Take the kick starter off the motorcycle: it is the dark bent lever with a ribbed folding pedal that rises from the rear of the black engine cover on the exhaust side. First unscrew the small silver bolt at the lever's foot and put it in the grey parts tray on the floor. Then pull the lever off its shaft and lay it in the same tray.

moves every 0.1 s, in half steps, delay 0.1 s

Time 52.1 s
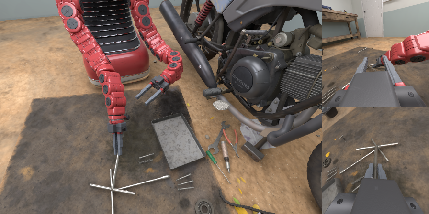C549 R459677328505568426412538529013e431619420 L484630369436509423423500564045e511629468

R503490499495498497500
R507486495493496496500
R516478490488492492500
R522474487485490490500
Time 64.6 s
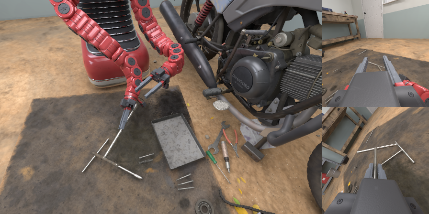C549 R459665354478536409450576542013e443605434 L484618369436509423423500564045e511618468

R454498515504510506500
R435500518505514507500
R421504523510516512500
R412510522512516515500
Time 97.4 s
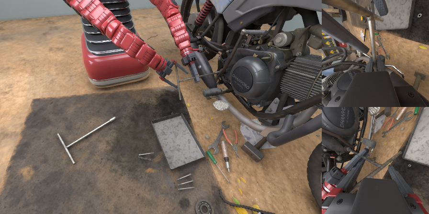C549 R536637414575565511444572458080e444573431 L557639414536557427480582554010e518584510

hold
R504500502
hold
hold
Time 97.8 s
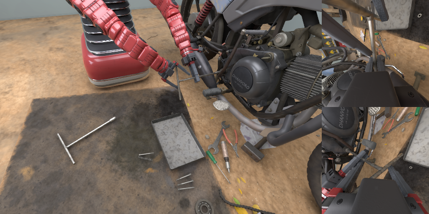C549 R538638414576564509444572458080e447573431 L557639414536557426480582554010e519584510

hold
R500498500485500494500
R501498498473500491500
R500498500476500490500
hold
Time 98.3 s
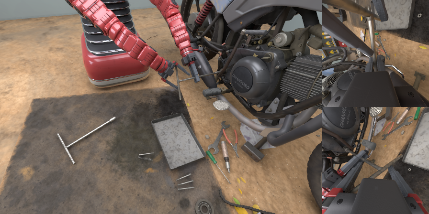C549 R538638414578563504447569451080e445577436 L557639414536557426480582554010e519584510

hold
L508494502498498499500
hold
hold
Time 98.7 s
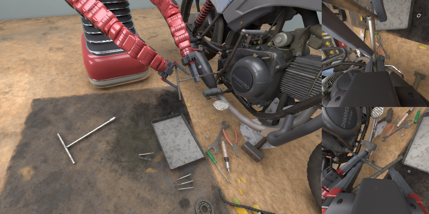C549 R538639414578562503447569452080e445576436 L557639414536558426480582554010e519584510

R501496498476500490500 L508494502493498496500
R502496496464500486500 L508492502488498494500
R502496496466500487500 L508494502489498495500
hold
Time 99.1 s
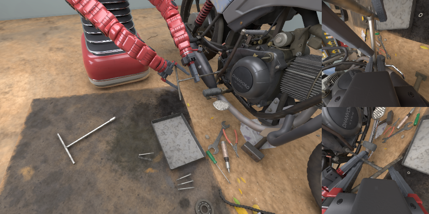C549 R538639414579561501448569449080e444579439 L557639415537554425482584552010e517586512

R505492491471500490500
hold
R505490494470500489500
hold
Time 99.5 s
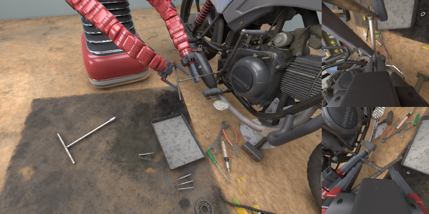C549 R538639414579561501448568449080e444579439 L557639414537553424482585550010e516587512

hold
R507488490459500484500 L510490498492498498500
R510486489449500481500 L508490497488498496500
R509486491451500482500
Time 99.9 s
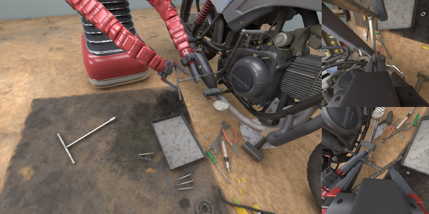C549 R538639414579561500448568448080e444579439 L557639414538552423483585549010e516588512

L507490499
hold
R512478486
R514476485
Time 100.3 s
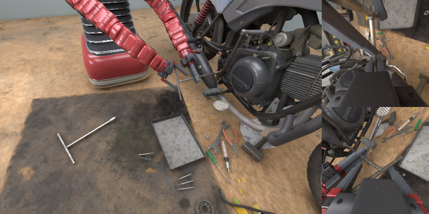C549 R537641414577564501451560437080e445578438 L557639414538548421484587546010e514590513

R516474486473522468500 L510486498497498501500
R522470487473524466500 L512484499487498498500
R529466501482524461500 L507482499482498495500
R520480506 L503492499486500493500
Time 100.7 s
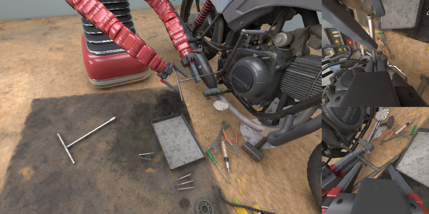C549 R538639411580559493450560438080e444582444 L557638414539545420484589542010e513592513

hold
R505488503482500491500 L502494501
hold
hold
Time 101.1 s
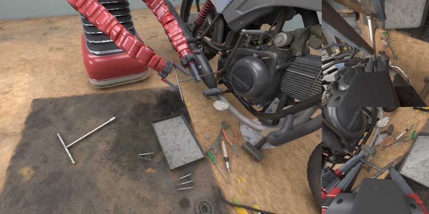C549 R539638412583555489451561437080e444583446 L557637414539541418486591538010e512593514

R506488501474498489500 L504492500483498494500
R506486501464498486500 L507490499471498487500
R506488501464498486500 L506490501474498489500
L504490500487498495500
